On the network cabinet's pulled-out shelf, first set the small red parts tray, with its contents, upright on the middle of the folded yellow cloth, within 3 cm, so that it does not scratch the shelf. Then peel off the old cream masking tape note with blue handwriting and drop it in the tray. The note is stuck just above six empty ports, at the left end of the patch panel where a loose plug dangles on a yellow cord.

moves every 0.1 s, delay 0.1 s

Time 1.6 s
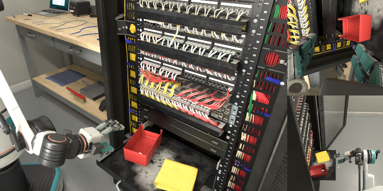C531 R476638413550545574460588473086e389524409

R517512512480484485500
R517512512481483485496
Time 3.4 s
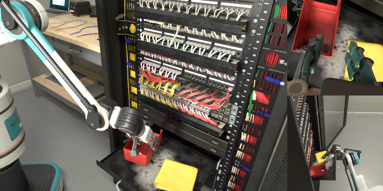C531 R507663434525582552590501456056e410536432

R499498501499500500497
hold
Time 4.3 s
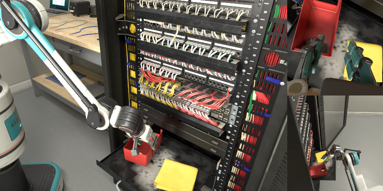C531 R507663434525582551590500456053e411536432

hold
R500499501
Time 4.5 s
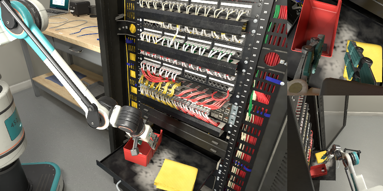C531 R507663434525582551590500456053e410536432

R502505506
R505512513
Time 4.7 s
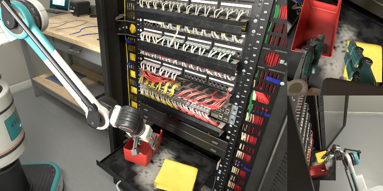C531 R508663435525582551590500456053e410536432

R508518519
R510522523500500500494
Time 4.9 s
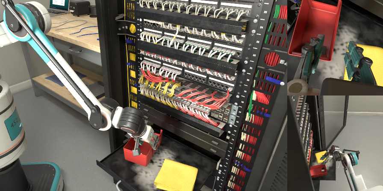C531 R509667438525582551590500456053e412538434

R510523522
R508521518500500500483
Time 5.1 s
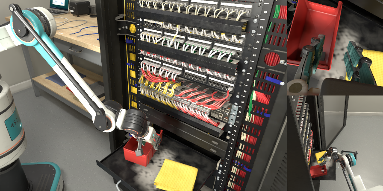C531 R512673443525582552590500456047e415543436

R506518515
R505517513500500499490
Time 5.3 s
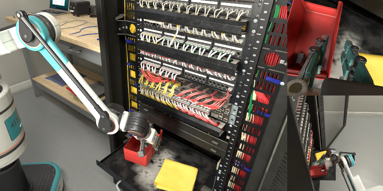C531 R513677447525582552590500456034e417547437

R505515511
R504512509
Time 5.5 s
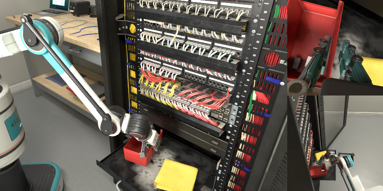C531 R515682450525582552590500456027e418551439

R502506505
hold
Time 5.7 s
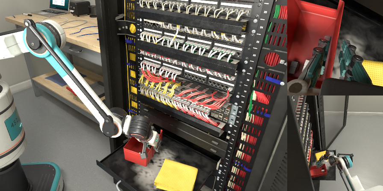C531 R515684451525582552590500456027e419554440

hold
R499498500500500500474
hold
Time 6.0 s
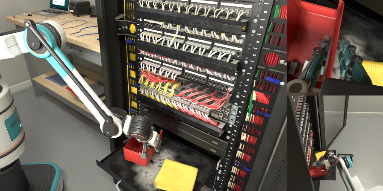C531 R515684451525582552590500456027e420554440

hold
hold
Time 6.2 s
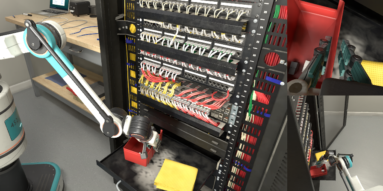C531 R515684451525582552590500456016e419554440

hold
hold
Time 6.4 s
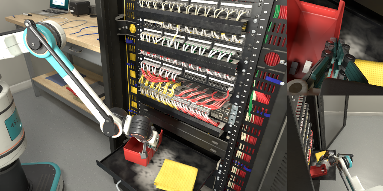C531 R515684452525582552590500456003e419554440

R498496497
R496488492
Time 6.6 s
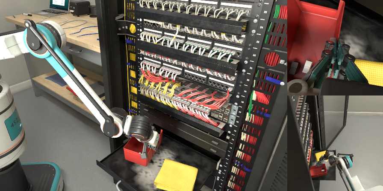C531 R515684451524582552590501456003e420555440

R493480487
R491475484
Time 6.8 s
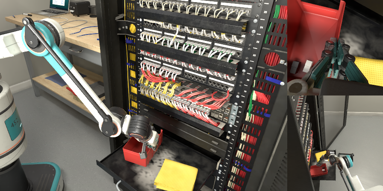C531 R514681449526582551590499456003e419553439

R491476484
R492479486
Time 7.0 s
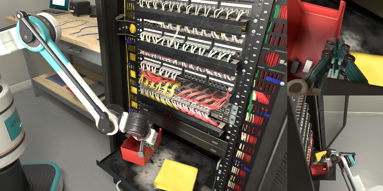C531 R513676445526582551590499456003e417548437

R495486492
R498493497
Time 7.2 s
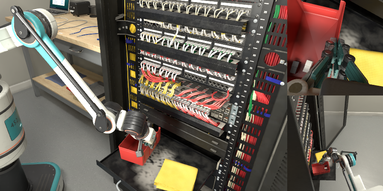C531 R511672442525582551590499456003e415544436

hold
hold
